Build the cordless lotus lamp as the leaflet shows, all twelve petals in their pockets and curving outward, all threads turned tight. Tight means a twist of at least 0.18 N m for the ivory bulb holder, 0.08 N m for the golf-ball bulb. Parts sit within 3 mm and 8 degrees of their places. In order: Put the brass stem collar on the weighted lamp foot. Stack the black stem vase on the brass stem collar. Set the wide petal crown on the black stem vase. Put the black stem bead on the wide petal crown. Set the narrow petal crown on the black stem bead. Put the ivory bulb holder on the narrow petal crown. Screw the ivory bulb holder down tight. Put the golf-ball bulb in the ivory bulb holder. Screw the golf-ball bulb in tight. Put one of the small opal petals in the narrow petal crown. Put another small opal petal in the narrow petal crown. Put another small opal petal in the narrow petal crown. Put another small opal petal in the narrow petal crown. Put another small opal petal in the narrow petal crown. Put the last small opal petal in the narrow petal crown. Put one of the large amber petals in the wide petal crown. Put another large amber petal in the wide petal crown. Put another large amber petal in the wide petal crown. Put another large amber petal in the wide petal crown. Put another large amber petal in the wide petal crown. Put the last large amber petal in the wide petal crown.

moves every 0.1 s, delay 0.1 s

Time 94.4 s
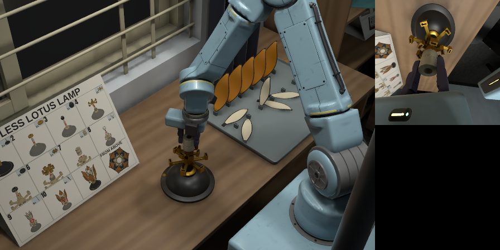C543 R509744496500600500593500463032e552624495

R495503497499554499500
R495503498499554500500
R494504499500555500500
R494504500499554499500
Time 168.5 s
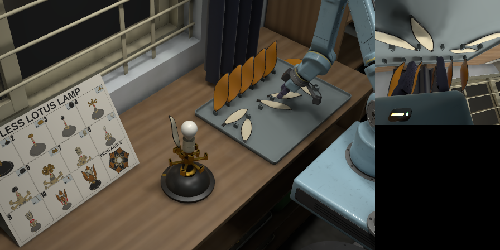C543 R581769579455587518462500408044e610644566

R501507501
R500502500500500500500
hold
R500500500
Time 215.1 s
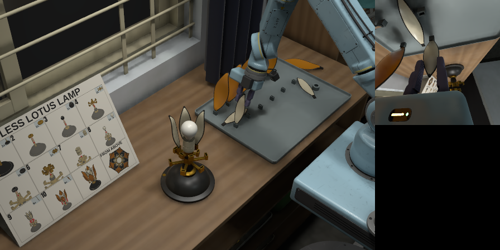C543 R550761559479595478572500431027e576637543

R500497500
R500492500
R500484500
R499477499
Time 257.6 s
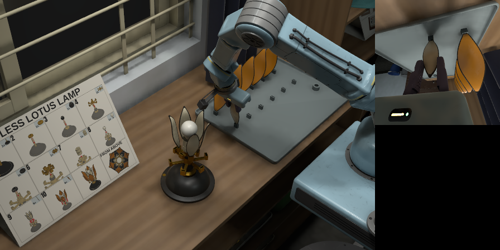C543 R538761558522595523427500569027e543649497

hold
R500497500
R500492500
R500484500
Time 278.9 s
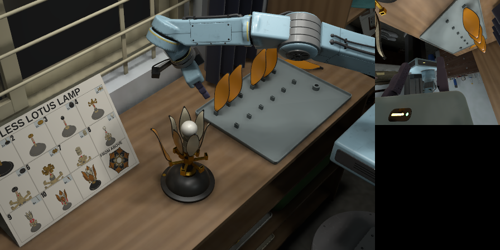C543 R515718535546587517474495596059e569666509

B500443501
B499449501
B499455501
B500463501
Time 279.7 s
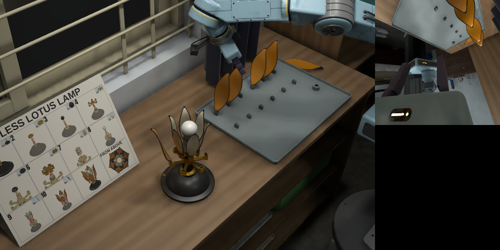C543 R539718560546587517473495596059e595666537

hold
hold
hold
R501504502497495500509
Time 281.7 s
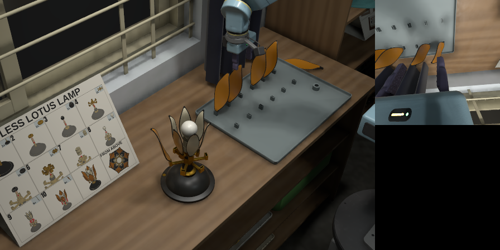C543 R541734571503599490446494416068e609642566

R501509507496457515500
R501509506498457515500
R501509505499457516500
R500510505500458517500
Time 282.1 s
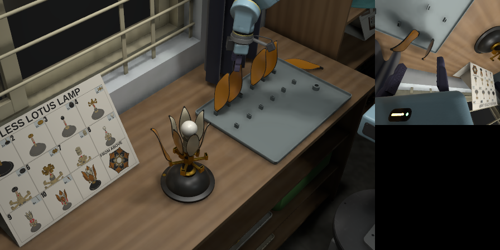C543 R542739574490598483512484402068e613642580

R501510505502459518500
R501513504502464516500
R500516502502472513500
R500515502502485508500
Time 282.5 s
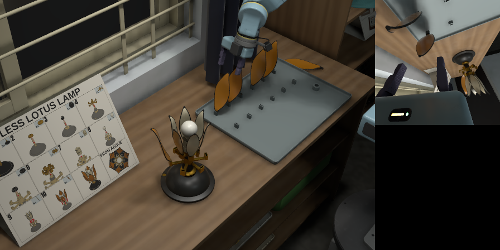C543 R542744576479595475567496426068e617646594

R501513501501495503500
R500507500
hold
hold
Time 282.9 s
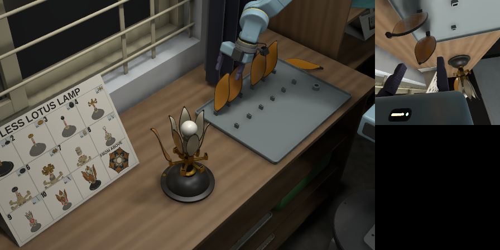C543 R542748576476594475573500432068e617650598

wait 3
R500500499
R499500499
hold
hold
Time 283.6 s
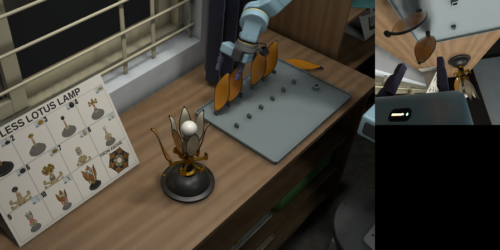C543 R542748576476594475573500432068e617650597

hold
R498506498
R496513497
R495519496
R495522495499501500500
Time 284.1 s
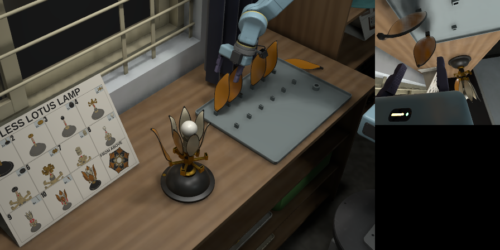C543 R541751575477594475573500432068e615652597

R494520495
R496515496500500500500
R498510497
R498507498500500500493
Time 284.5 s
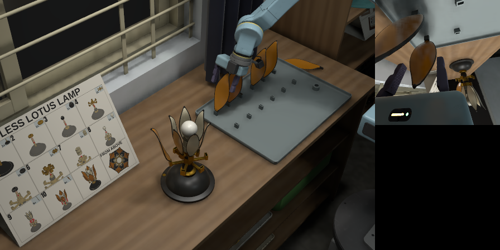C543 R539759573477594474573499431068e611658596

R498504500
R499501501500500500460
R499500502500500500460
R499500501500500500460
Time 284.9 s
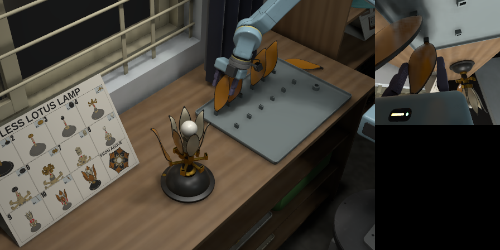C543 R538761573477594474573499431055e610660596

R499500501500500500490
R499500501500500500490
R499500500500500500490
R500500500
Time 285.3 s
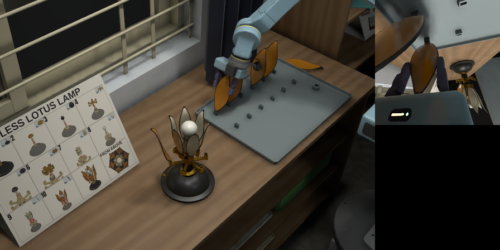C543 R538761573477594474573499431053e610660596

hold
hold
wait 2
R500496500
R500491500
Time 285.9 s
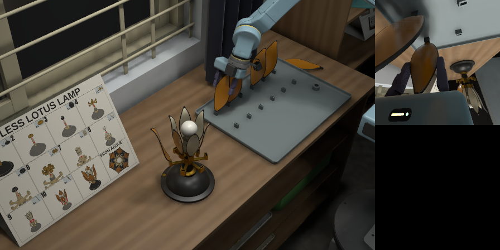C543 R538761573477594474573499431053e610660596

R500483500
R499477498
R496472490501498500500
R492469479501495500500
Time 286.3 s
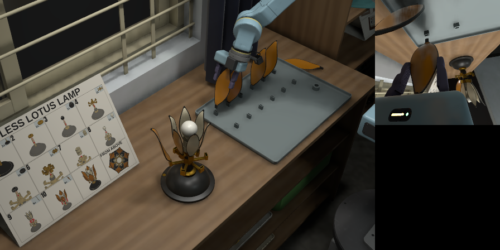C543 R537753572477594474573499432053e612656596

R487470465501490499500
R483472454501487499500
R480476449501486499500
R480478448501486499500
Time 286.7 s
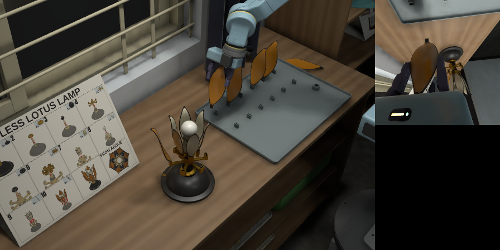C543 R531740555482594472583499444053e610651587

R480480448501486499500
R480482447501486499500
R481486448500486499500
R482490450500487500500
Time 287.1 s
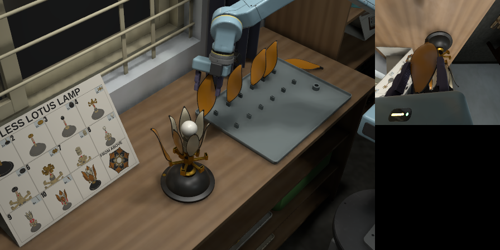C543 R522731532490595470593498463053e602655571

R485498458500492500500
R489504467500496500500
R493508478
R496506487
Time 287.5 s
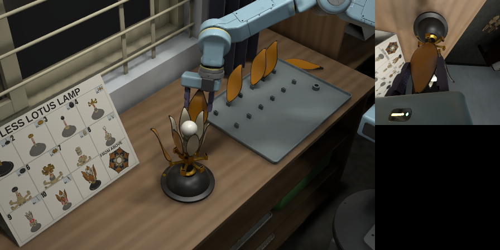C543 R517731515494595470597498474053e596664556

R498503495
hold
hold
R500500500
hold
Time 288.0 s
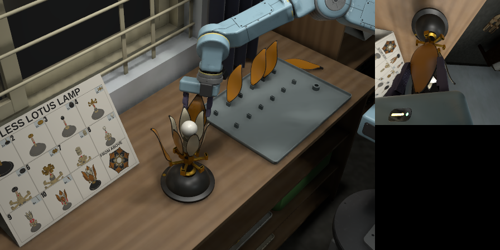C543 R516733513494595470596498474053e595666553

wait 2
R500502500500500499500
R500504501
R499505501500501499500
R499504501501501499500
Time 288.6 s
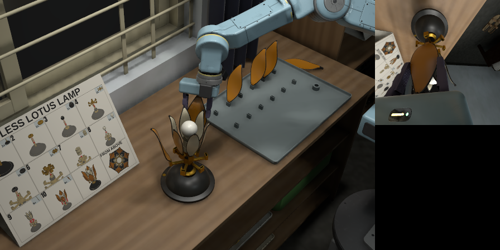C543 R516734513495595470596497474053e594667553

R499504500501500499500
R500504501
R500504501
R500504500
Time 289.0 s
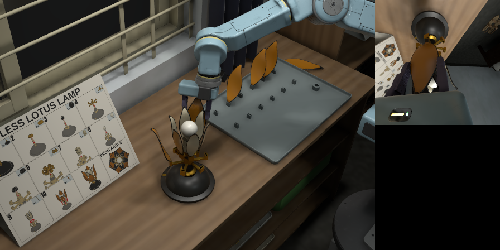C543 R516736513496595470596496473053e594668552

R500505500
R500506500
R500505500
R500504500
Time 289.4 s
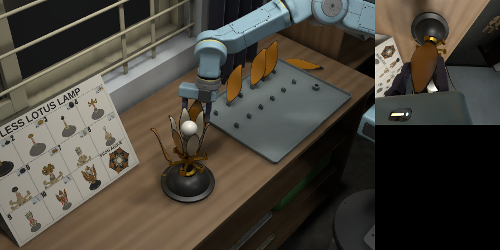C543 R516738513496595470596496473053e593670552

R500503500
hold
hold
R501500500500500500510
R501500500500500500505
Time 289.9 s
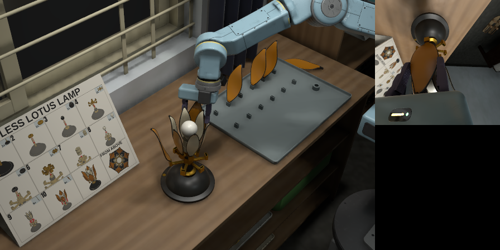C543 R516739513496595470596496473053e593670552

hold
hold
hold
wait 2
R501493502
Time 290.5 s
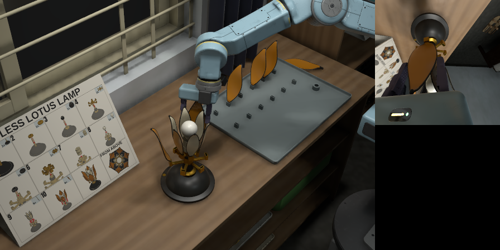C543 R516739513496595470596496473059e593670553

R501485504
R501476507
R502470510
R504471515
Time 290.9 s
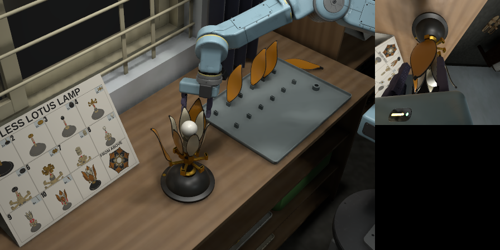C543 R516733515496595470596496473059e594666554

R507478519500501500509
R514488530500504500500e514477530
R520497540500507501500
R524504547499509501500
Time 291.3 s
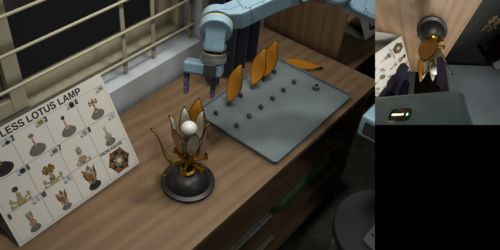C543 R520723524494595471595496470067e599657562

R526509549499510501500
R527511550500511501500
R526512549500511501500
R526514550499510502500
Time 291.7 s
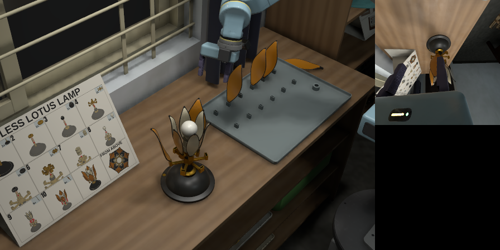C543 R531727546488595471590498456068e610646579

R526515550499510502500
R527516549499511501500
R526517547499511501500
R524519546499510501500
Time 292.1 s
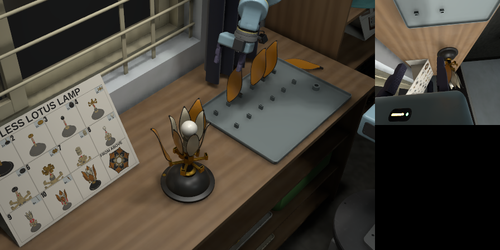C543 R543733568481594473581499442068e620642593

R523521543499509501500
R517523531499506501500
R510523519
R505519509
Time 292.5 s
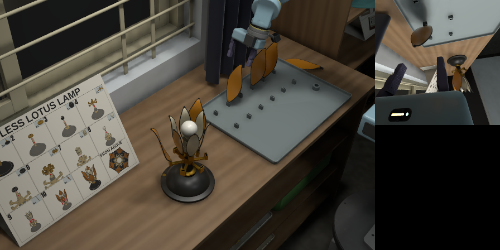C543 R552742586476593474573500432068e627643604

R502514503500500500500
R500507500
hold
hold
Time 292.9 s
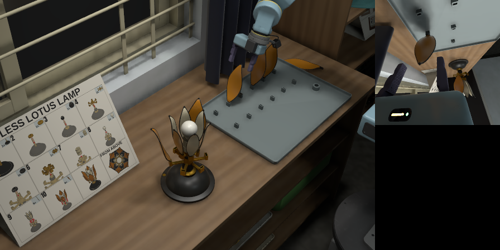C543 R553749588476593474573500432068e626647607

hold
hold
R498505498
R496512497
R494519495500501499500
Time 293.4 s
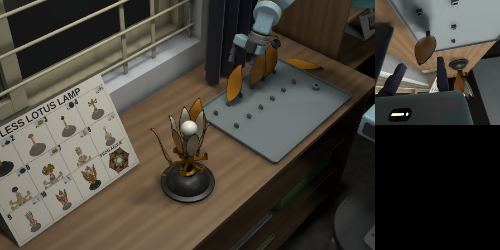C543 R553749588476593474573500432068e626647607

R494522495
R495520495
R496515496
R498510497
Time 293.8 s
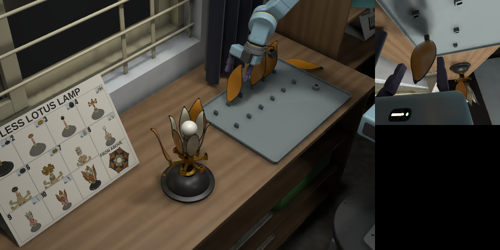C543 R550758585476594474572499431068e621653606

R498507498500500500493
R498503500
R498500501500500500460
R499500501500500500460
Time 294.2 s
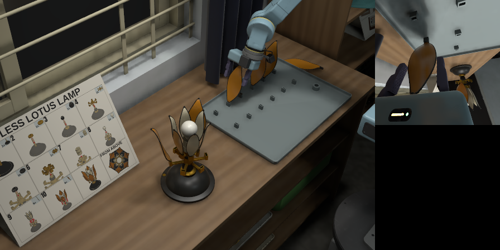C543 R549761585476594474572499431061e619656606

R499500501500500500460
R499500501500500500490
R500500501500500500490
R500500501500500500490
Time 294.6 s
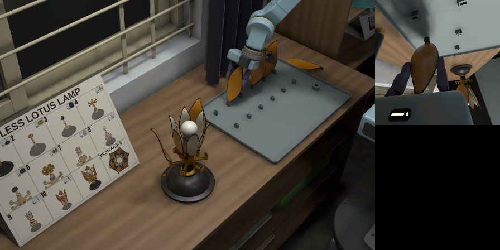C543 R549761585477594474572499431053e619656606

hold
hold
R500500500
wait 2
R500496500
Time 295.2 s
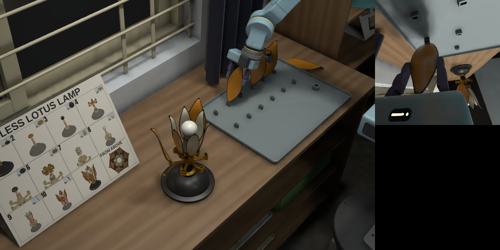C543 R549761585477594474573499431053e619656606

R500491500
R500484500
R499478498
R497474487501502500500
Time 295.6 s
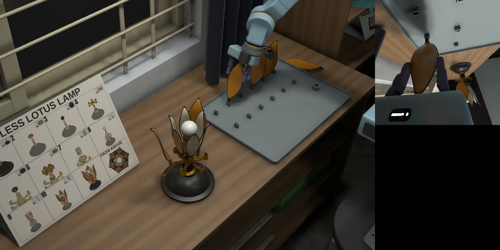C543 R549756585477594474572499431053e620654605

R494473474501503499500
R491476459500506499500
R490479448500510499500
R490481442500511499500
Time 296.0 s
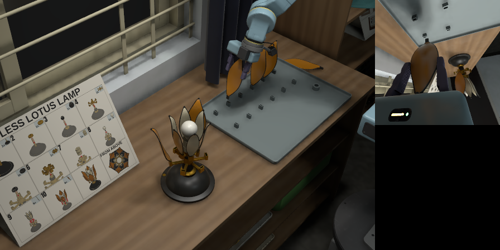C543 R546745571476594476567498426053e619644596

R489483440500511499500
R489486442500511498500
R489486440501511499500
R489487441501511499500
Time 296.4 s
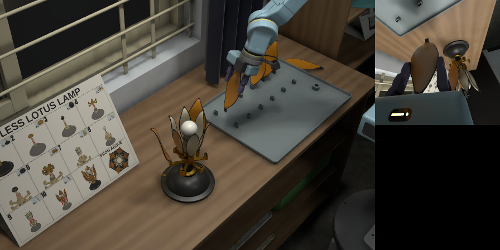C543 R541738545474595481553497415053e615637573

R488487439500511500500
R487488440500511500500
R486489441500512500500
R484492444500511500500
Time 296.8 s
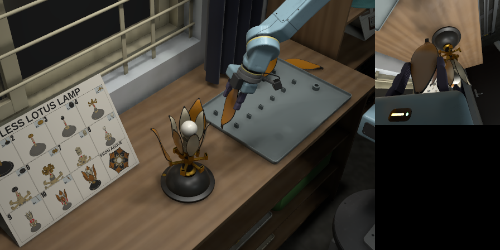C543 R536732519471595486538497407053e613634549

R482494447500509500500
R480499460500506500500
R480505474
R483508487500501500500
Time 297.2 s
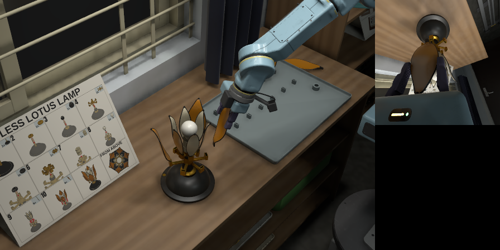C543 R528731498470595489526497404053e610640530

R488507494
R494504498
hold
hold
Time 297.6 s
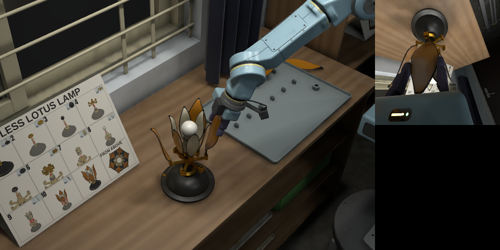C543 R523733496470595490526497403053e606647526

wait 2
R500500501
R500501501499500499500
R500503501499501499500
R500504501500501499500
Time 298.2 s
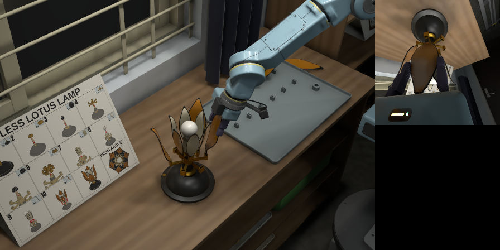C543 R524733496471595489525496403053e606647527

R500503500
R499503500
R500504500
R500505500
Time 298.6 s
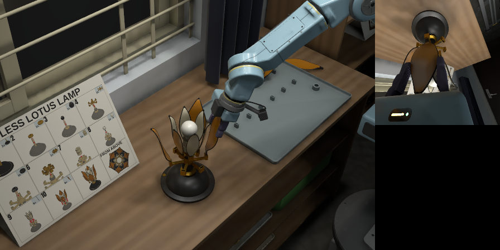C543 R523735496471595489525497403053e606648527

R500505500
R500505500
R500505500
R500505500
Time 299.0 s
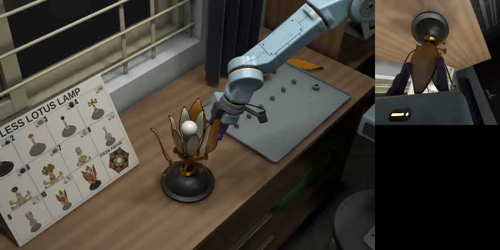C543 R523737496471595489525496403053e605649527

R500504500
hold
hold
hold
R500500499500500500510
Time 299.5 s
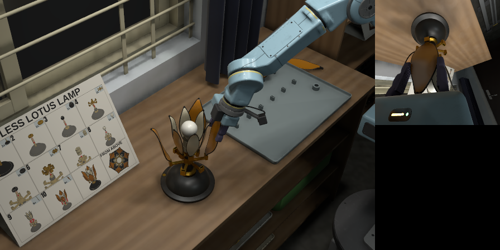C543 R523739496471595489525497403053e605650527

R500500499500500500504
R501500499
hold
hold
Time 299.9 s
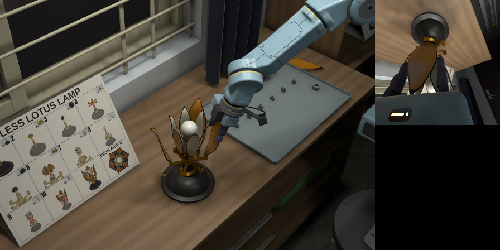C543 R524739496471595489525497403057e605650526

hold
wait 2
R502493501
R504485502
R507475503
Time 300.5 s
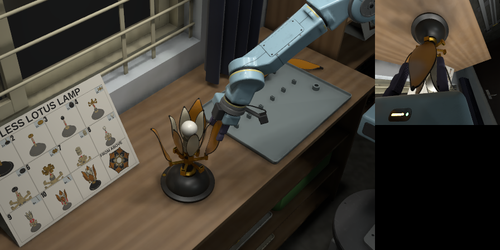C543 R524737496471595489525497403057e605649527

R510468504
R513468511
R515475521500499500511
R518484535500496500500
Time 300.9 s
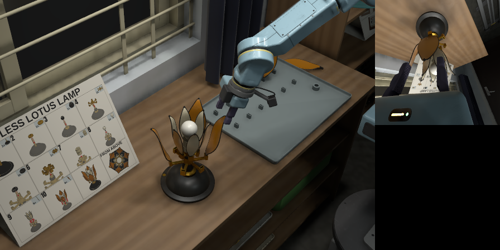C543 R529724500471595489525497403057e611639529

R521490547500494500500
R523496553500493500500
R524500554500492500500
R524503555500491500500
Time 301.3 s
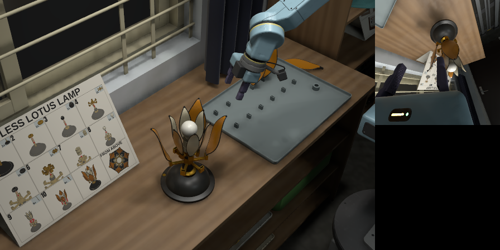C543 R539720521472595487534497406068e618629544

R523506555500491500500
R523508556500492501500
R522509555500492501500
R522510555500491501500
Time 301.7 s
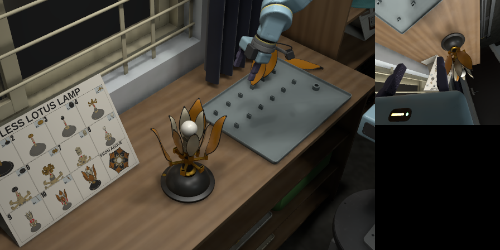C543 R549723545472595483546497411068e625624563

R522512554500491500500
R522513553500492500500
R522514554500492501500
R522514554500492502500
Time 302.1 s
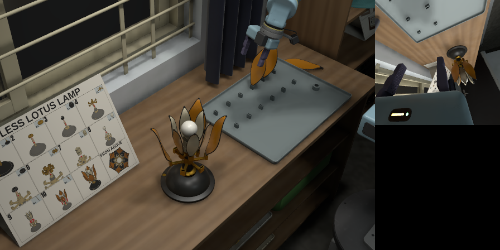C543 R559728569474594480557498418068e631625583

R522515555500492501500
R522516553500492501500
R521517552500492501500
R520518550500493501500
